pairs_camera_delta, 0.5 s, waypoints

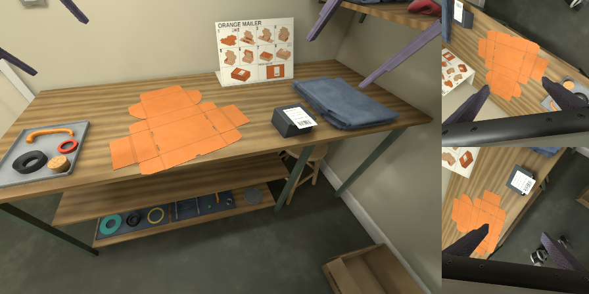R 231 -176 353, -24 44 86, 60 76 -22, 128. L -315 -201 343, 22 35 91, -56 81 -17, 128. Base. Head 2 47. Camera 1299, 0 -68 -73

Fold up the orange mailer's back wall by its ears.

R: position x=+29 y=-9 z=+17 rotation rx=+0.7 ry=+4.4 rz=+10.9 | L: position x=+0 y=+0 z=+0
